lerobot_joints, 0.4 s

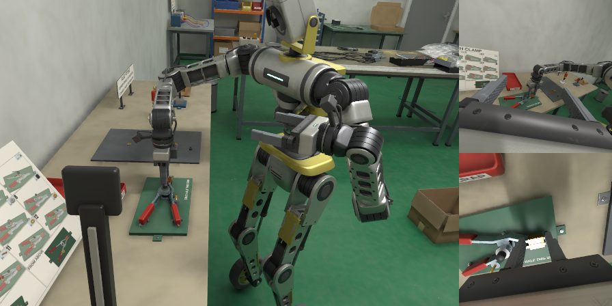R joints 69 31 -85 94 -107 86 93, 444 -115 39, -1 0 -100, -51 -86 1, 40. L joints 3 33 40 129 -63 84 -31, 332 241 346, 41 -91 -7, -91 -41 2, 110. Torso joints 464. Base. Camera 802 756 648, -51 -72 -48, -83 55 6
{"right_j1.pos": 69.3, "right_j2.pos": 31.3, "right_j3.pos": -85.1, "right_j4.pos": 93.9, "right_j5.pos": -107.4, "right_j6.pos": 85.6, "right_j7.pos": 93.4, "right_grip.pos": 36, "left_j1.pos": 3.4, "left_j2.pos": 33.1, "left_j3.pos": 39.7, "left_j4.pos": 129.4, "left_j5.pos": -62.8, "left_j6.pos": 84.0, "left_j7.pos": -30.5, "left_grip.pos": 100, "t1.pos": 464.1, "forward.pos": 0.0, "left.pos": 0.0, "turn_left.pos": 0.0}

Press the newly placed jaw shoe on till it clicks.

{"right_j1.pos": 69.7, "right_j2.pos": 34.3, "right_j3.pos": -84.5, "right_j4.pos": 97.2, "right_j5.pos": -106.7, "right_j6.pos": 86.4, "right_j7.pos": 93.5, "right_grip.pos": 36, "left_j1.pos": 3.4, "left_j2.pos": 33.1, "left_j3.pos": 39.7, "left_j4.pos": 129.5, "left_j5.pos": -62.8, "left_j6.pos": 84.0, "left_j7.pos": -30.5, "left_grip.pos": 100, "t1.pos": 464.0, "forward.pos": -0.1, "left.pos": -0.1, "turn_left.pos": 0.0}
